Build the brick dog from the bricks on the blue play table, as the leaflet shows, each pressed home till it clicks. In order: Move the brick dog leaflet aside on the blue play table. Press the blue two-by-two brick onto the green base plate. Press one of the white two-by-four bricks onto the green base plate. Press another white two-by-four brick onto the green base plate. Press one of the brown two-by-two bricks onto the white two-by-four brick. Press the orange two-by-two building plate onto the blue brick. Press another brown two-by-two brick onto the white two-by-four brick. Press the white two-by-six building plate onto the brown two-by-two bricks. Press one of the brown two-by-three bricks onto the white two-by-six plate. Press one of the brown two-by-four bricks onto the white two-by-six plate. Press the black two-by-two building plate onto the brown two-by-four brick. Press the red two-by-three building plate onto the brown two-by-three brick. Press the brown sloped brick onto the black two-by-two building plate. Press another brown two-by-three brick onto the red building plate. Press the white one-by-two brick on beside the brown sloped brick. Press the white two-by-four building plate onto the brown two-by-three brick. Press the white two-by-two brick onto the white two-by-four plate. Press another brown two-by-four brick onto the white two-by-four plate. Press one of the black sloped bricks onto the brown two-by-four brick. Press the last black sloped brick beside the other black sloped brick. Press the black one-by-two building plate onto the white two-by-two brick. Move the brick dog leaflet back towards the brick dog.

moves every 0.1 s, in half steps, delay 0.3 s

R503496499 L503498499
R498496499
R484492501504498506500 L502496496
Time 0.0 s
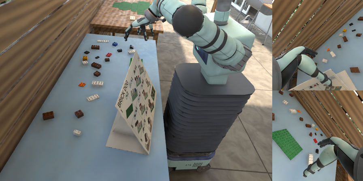C540 R531629557500600500400500492081t513490603i518589604m503590605e600529574 L511596462500600500600500508080t513510603i518411604m503410605e547546390

R459482507507496514500 L502496496
R431470516509494524500e491536542
R406458521513496533500e488554558
R385442527515500538500e480570566
R373426535517504544500e473586571
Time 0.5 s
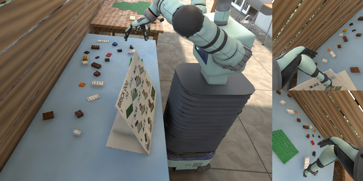C540 R521625559490599504401491489081t513490603i518589604m503590605e599533578 L511596462500600500600500507080t513510603i518411604m503410605e547546390

R369412546515512547500e466604570
R377406563512522545500e460622565
R391412581507532537500e452634555
R412430597501540527500e440642538
R435460609493544514500e437646521
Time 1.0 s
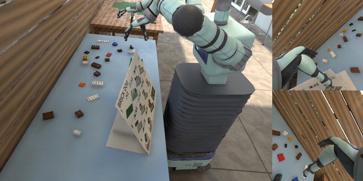C540 R486606571456588518410456494081t513490603i518589604m503590605e591556595 L511596462500600500600500507080t513510603i518411604m503410605e547546390

R458500611487544500500e437642503
R478544598480540486500e436638485
R490580577474534475500e435626469
R500604551472524467500e437610459
R507614523472514465500e446594455
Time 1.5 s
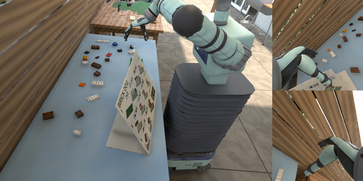C540 R469601599460588526417453531081t513490603i518589604m503590605e576592599 L511596462500600500600500507080t513510603i518411604m503410605e547546389

R511612501474506466500e453578453
R510596487477502469500e462558455
R510574483483498476500e471540464
R510542485489498486500e480522477
R507516490494500493500e488510488
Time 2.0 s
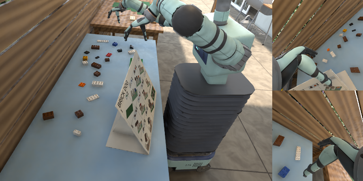C540 R471631605493600505413491548081t513490603i518589604m503590605e564615588 L510596462500600500600500507080t513510603i518411604m503410605e547546389

hold
hold
hold
hold
hold
R504492497
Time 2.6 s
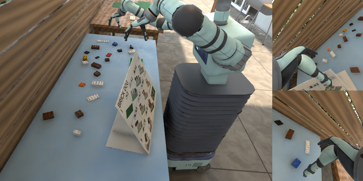C540 R472637603500600500412500548081t513490603i518589604m503590605e562618585 L511596462500600500600500507080t513510603i518411604m503410605e547546390

hold
R504494497
R504494497
hold
Lt500499500i500501500m500502500
L499498488t500493501i500507501m500507500
L493496477t500489501i500512501m500512500
L483496456501504494500t500485501i500514501m500512500
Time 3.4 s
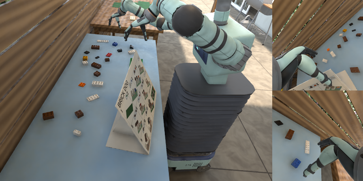C540 R472636603500600500412500548081t513490603i518589604m503590605e562618585 L511596462500600500600500507080t513510603i518411604m503411605e547546390

L472498433502506487500t500487500i500512500m500512500
L464500417500508482500t500488500i500511500m500512500
L459500410500510478500t500497500i500501500m500502500
L456500406500510478500t500487499i500508499m500505499
L458500407500510478500t500496500i500503500m500503500
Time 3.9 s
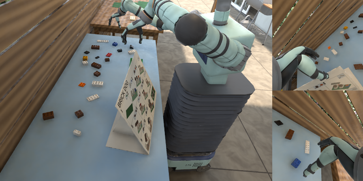C540 R472636603500600500412500548081t513490603i518589604m503590605e562618585 L505596448509600500600491503052t513493605i518429605m503427605e549551377

L459500410500510478500t500492500i500505500
L460500412499510479500t500502500i500501500m500501500
L467500425498508486500t500502500m500502500
L474500439498506490500
L483498456498502495500
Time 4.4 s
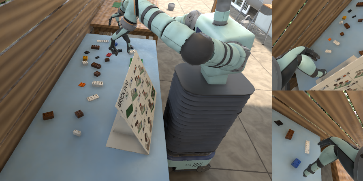C540 R472636603500600500412500548081t513490603i518589604m503590605e562618585 L493597423530595499595470493038t513484604i518435605m504432605e552559367

L491500472
L498498486
hold
hold
hold
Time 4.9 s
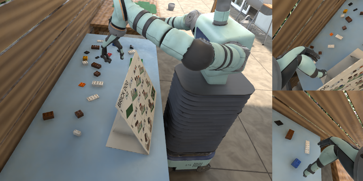C540 R472636603500600500412500548081t513490603i518589604m503590605e562618585 L489597412535594497593465492040t513487604i518435605m504434605e553561365

hold
hold
L505496498
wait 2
L503496499
hold
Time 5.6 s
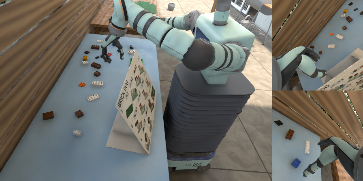C540 R472636603500600500412500548081t513490603i518589604m503590605e562618585 L489597413535594497593465492040t513487604i518435605m504434605e553561365

hold
B494496500
B483487500
B472478500
B464472500
B461470499
B464473499
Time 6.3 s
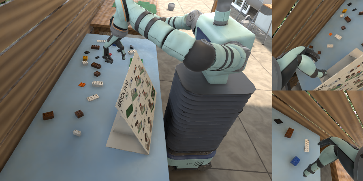C540 R477636607501600500412500548081t513490603i518589604m503590605e569618591 L495598417535594498593465491040t513487604i518435605m504434605e560560370

B473480500
B486489500
hold
hold
hold
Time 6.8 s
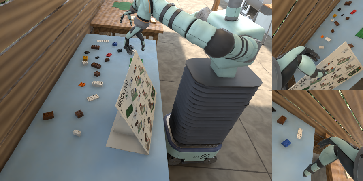C540 R495636623500600499412500548081t513490603i518589604m503590605e583618604 L512596433534594496593465492040t513487604i518435605m504434605e574561384

hold
hold
hold
hold
hold
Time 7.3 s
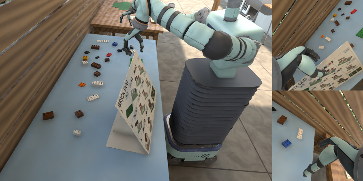C540 R494636622500600500412500548081t513490603i518589604m503590605e584618604 L511597432535594497593465491040t513487604i518435605m504434605e574561384

hold
L500500491
L496504480501502498500
L489512464499504493500
L479520450499504488500
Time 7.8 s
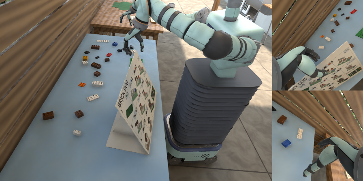C540 R493636622500600500412500548081t513490603i518589604m503590605e583618604 L510597431535594497593465492040t513487604i518435605m504434605e574561384

L473526441498506486500
L474526439498508486500
L479524446496506489500
L484518459497504492500
L491510472
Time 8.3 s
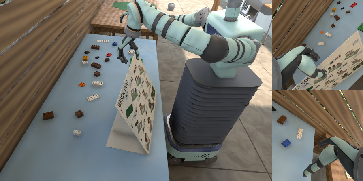C540 R493636622500600500412500548081t513490603i518589604m503590605e583618604 L504603418545589494588455487040t513487604i518435605m504434605e571566385

L497506483498502499500
L500502491
hold
hold
L503496499
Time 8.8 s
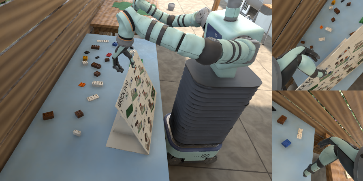C540 R494636622500600500412500548081t513490603i518589604m503590605e583618604 L502607411549587492586451485040t513487604i518435605m504434605e569568387

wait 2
L507506499t500497500i500502500m500503500
L512516499500498500500t500496500m500501500
L514524498t501486498i500508499m500504499
L517530497t500497500i500504500m500504500
L519530498t500497500i500504500m500504500
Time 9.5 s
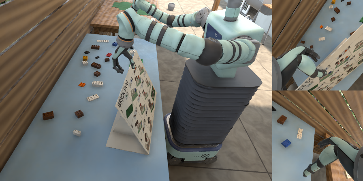C540 R494636622500600500412500548081t513490603i518589604m503590605e583618604 L502609411549587492586451486037t513485604i518436605m504436605e570569386

L520528496t499499501i500503501m500504501
L515522496i500504500m500504500
L512514497t500497500i500504500m500505500
L507506499t500496500i500504500m500505500
Lt501494498i500504499m500502499
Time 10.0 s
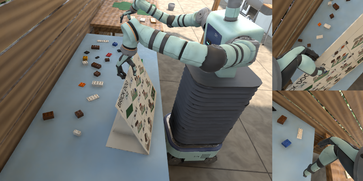C540 R494636622500600500412500548081t513490603i518589604m503590605e583618604 L506617411549587492586451486024t513479605i518443605m504441605e573572381

L503498499t501485495i500510497m500504498
Lt500497500i500503500m500504500
Li500502501m500503501
Lt499504503i500500502m500502502
Lt500500501i500503500m500504500
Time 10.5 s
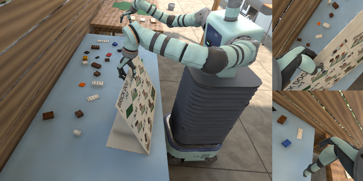C540 R493636622500600500412500548081t513490603i518589604m503590605e583618604 L507618411549587492586451486006t513468602i518451604m504447604e573573380

Lt500497500i500505500m500505500
Lt500495500i500505500m500506500
Li500499500m500505500
Lt500496500i500499500m500505500
Lt500495500m500501500
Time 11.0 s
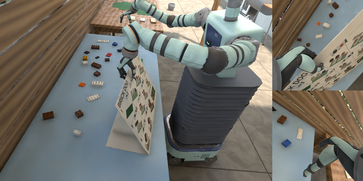C540 R493636622500600500412500548081t513490603i518589604m503590605e583618604 L507618411549587492586451486004t513470604i518453606m504452605e573573380

Lt500496499i500504499m500503499
Lt501485494i499511496m500506496
Lt503477488i499518492m500511494
Lt504474485i499518491m501512493
Lt504474485i499518491
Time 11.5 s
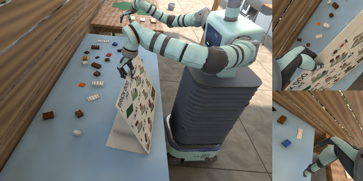C540 R494636622500600500412500548081t513490603i518589604m503590605e583618604 L507618411549587492586451486000t513466605i518454605m503454606e573573380

Lt504474486m501512494
hold
L507492499501500503500
L515490496502500505500
L523486493502498510500
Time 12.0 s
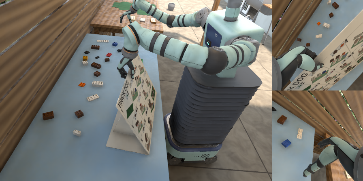C540 R493636622500600500412500548081t513490603i518589604m503590605e583618604 L507618411549587492586451486000t513465604i518456605m501455605e573573380

L529482494501500512500
L533480496503500512500
L531480495503500512500
L525484494502500510500
L517488497
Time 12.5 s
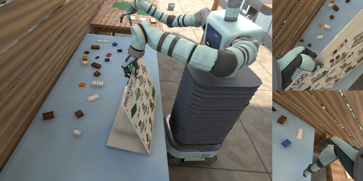C540 R494636622500600500412500548081t513490603i518589604m503590605e583618604 L513615410540591494590459486000t513465604i518456605m501456605e581571373

L508488497
L503482499500500500500
L503472499
L504460500
L504448500
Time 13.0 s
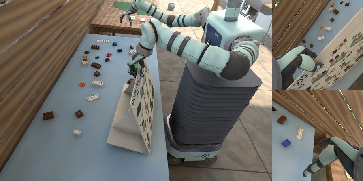C540 R493636622500600500412500548081t513490603i518589604m503590605e583618604 L516612409536593494592464486000t513465604i518456605m501456605e585570370

L502444501
L501450498500496500500
L502458496500494500500t502473486m503511494
L501470494500490500500
L502480490500484500500
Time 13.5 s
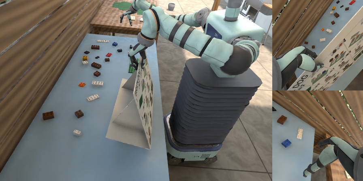C540 R494636622500600500412500548081t513490603i518589604m503590605e583618604 L516600409536593495592464487000t513466604i518456605m501456605e585565371

L502486486500480500500
L501492480500478500500
L500500478500476500500
L500504478500476500500
L501508479498476499500
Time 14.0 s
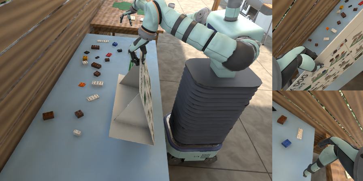C540 R494636622500600500412500548081t513490603i518589604m503590605e583618604 L516596406536593501593464501000t513466604i518456605m503456605e586562371

L502510481498476499500
L501510483500476500500
L501510483499476502500
L501508483499476502500
L501508485500480500500
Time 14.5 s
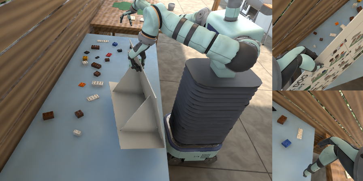C540 R493636622500600500412500548081t513490603i518589604m503590605e583618604 L515599401536593509590463522000t513466604i518456605m503456605e588562370

L501506485500484500500
L502506487500488500500
L502506490500492500500
L502504492
L503500495
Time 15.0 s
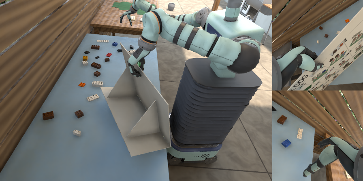C540 R493636622500600500412500548081t513490603i518589604m503590605e583618604 L515603397533593515585464538000t513466604i518456605m503456605e589563369

hold
hold
hold
hold
hold
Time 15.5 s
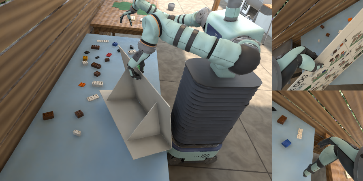C540 R493636622500600500412500548081t513490603i518589604m503590605e583618604 L515604396533593515585464539000t513466604i518456605m503456605e589563369

L502494501
hold
hold
hold
B502502500
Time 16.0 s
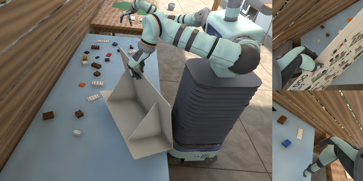C540 R493636622500600500412500548081t513490603i518589604m503590605e583618604 L515604396533593515585464539000t513466604i518456605m503456605e589563369

B509510500
B519521500
L496504489 B528531500
B534538501
B538542501
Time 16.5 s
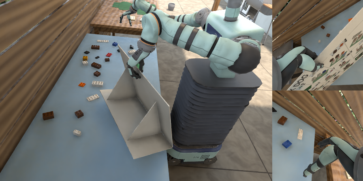C540 R491637618500600499412500548081t513490603i518589604m503590605e579618599 L512602393532594514585465540000t513466604i518456605m503456605e585564364

B539543500
B537541500
B532537501
B525529501
B517519500
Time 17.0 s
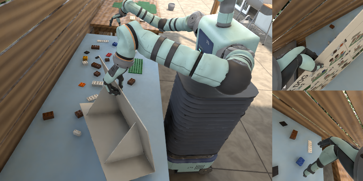C540 R471636593500600500412500548081t513490603i518589604m503590605e561618576 L492604367533593515585464539000t513466604i518456605m503456605e567563340

hold
hold
hold
hold
hold
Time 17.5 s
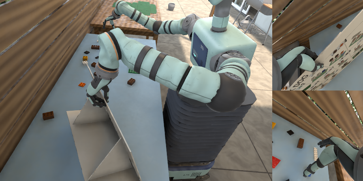C540 R464636583500600500412500548081t513490603i518589604m503590605e554618566 L486604358533593515584464539000t513466604i518456605m503456605e561563331

hold
hold
hold
hold
L504492497500498500500
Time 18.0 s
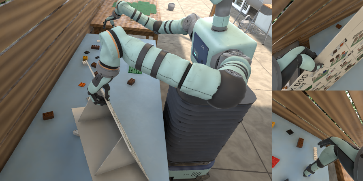C540 R464636583500600500412500548081t513490603i518589604m503590605e554618566 L486604358533593515584464539000t513466604i518456605m503456605e561563331

L501492489500496500500
L501490485500494500500
L501490485500490500500
R503496499 L501488485500484500500
L501488483500480500500
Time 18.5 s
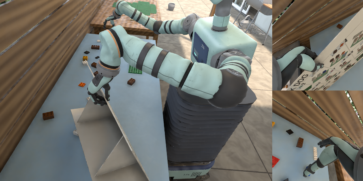C540 R464636584500600500412500548081t513490603i518589604m503590605e554618566 L486603356532593516583464542000t513466604i518456605m503456605e561563331

L501488483500478500500
L501488483500476500500
L501488483500476500500
L501488480500476500500
L502488481500476500500t502472485m501512493
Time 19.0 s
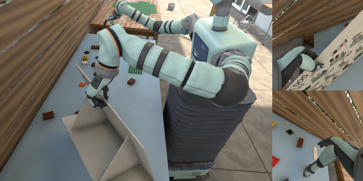C540 R464636584500600500412500548081t513490603i518589604m503590605e554618566 L486601352529593522574464557000t513466604i518456605m503456605e561562331

L501488483499476502500i498516492
L501488483499476502500
L501488483500476500500
L502488481498476499500i499515493
L501488483500476500500
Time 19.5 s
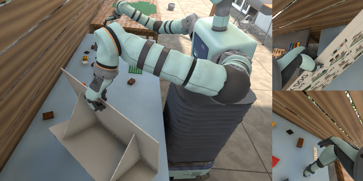C540 R464636584500600500412500548081t513490603i518589604m503590605e554618566 L485599347522593528559464572000t513466604i517456605m504456605e562560332

L501490483500476500500
L502490481500476500500i499517492
L501490483500476500500
L501490483500476500500
L501492483500476500500i500515492m500511493
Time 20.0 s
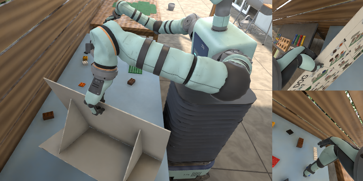C540 R464636584500600500412500548081t513490603i518589604m503590605e554618566 L485597343516593533541464584000t513466604i518456605m504456605e561559333

L502492481500476500500
L502494481500476500500m500510494
L502496481500476500500i498516492m497507496
L501500483498478499500
L501504485499480502500
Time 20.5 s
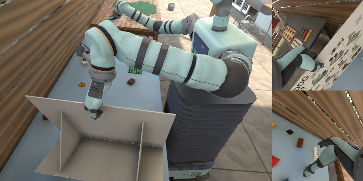C540 R464636584500600500412500548081t513490603i518589604m503590605e554618566 L484596338508593536520463591000t514466604i519456605m507456605e560557334

L502510486499484502500t503473485m499512493
L503516488500488500500
L502528492500492500500
L502538496
L503538499
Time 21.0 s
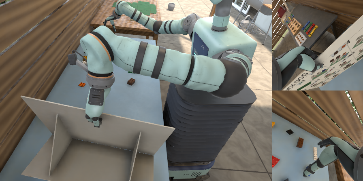C540 R464636584500600500412500548081t513490603i518589604m503590605e554618566 L484599334501593536504464593000t512465604i519456605m504455605e559558334

L503532499
L504520500
L504510500
hold
hold
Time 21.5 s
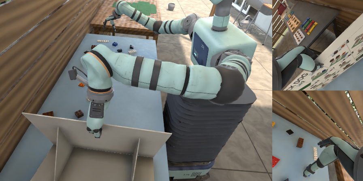C540 R464636584500600500412500548081t513490603i518589604m503590605e554618566 L483610333501593536503464593000t513465604i519456605m504455605e560562333

hold
hold
hold
L502502501
L503508499
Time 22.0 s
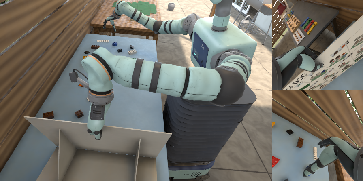C540 R464636584500600500412500548081t513490603i518589604m503590605e554618566 L483610333501593536503464593000t513465604i519456605m504455605e560562332

L504508500
L503506499502500501500
L502504492504500500500
L502506486507500499500
L501512479509500500500
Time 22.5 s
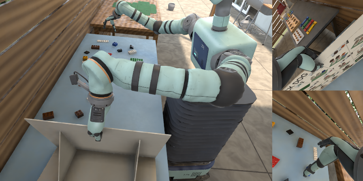C540 R464636584500600500412500548081t513490603i518589604m503590605e554618566 L483613333501593536503464593000t513465604i519456605m504455605e560563332

L502514472512500499500t504473485
L502516472513500500500
L500516476511500501500
L501512483509500500500
L501510489507500499500
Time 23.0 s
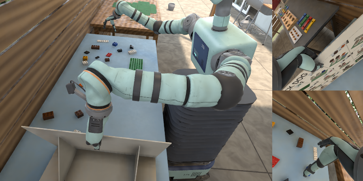C540 R464636584500600500412500548081t513490603i518589604m503590605e554618566 L483615327501589545503455589000t513465604i519456605m504455605e559566331

L503504495
hold
hold
L504496502t503479490i498513494m500509496
Lt501492497i499504498m500503498
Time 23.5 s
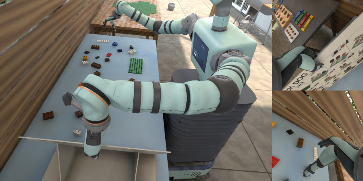C540 R464636584500600500412500548081t513490603i518589604m503590605e554618566 L483618324502587549502451587000t513465604i519456605m504455605e559568331

Lt500501500i499499500m500499500
Lt499501500i498498500
Lt499502500i500498500m500498500
Lt500502500i500498500m500498500
Lt500506500i500495500m500494500
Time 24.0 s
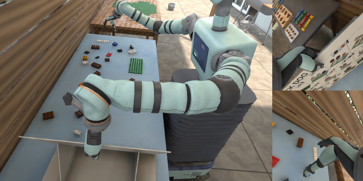C540 R464636584500600500412500548081t513490603i518589604m503590605e554618566 L483618324501587549502451587001t513467604i519454605m504453605e559568331

Lt500511500i500488500m500490499
Li500487499m499488499
Li499492500m499492500
Li499498500m499498500
hold
L503496499t500504500i500499500m500499500
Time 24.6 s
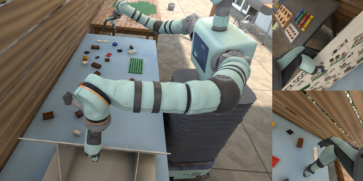C540 R464636584500600500412500548081t513490603i518589604m503590605e554618566 L483618324501587549502451587022t513477604i519442605m504442605e559568331

L503490495t500508500i500493500m500493500
L502482492
L502472487
L502464481
L502458477
